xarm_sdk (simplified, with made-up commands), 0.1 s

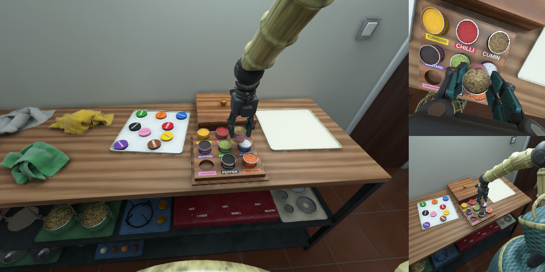R 668 -120 947, 0 0 -100, 9 -100 0, 51. Base. Head 1 41. Camera 134 1 1382, 75 2 -66, 2 -100 0
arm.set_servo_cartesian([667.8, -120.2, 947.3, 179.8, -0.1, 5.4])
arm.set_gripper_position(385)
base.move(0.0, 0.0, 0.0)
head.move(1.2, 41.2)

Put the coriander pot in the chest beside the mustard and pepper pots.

arm.set_servo_cartesian([637.0, -77.1, 951.1, 180.1, 0.1, 5.5])
arm.set_gripper_position(311)
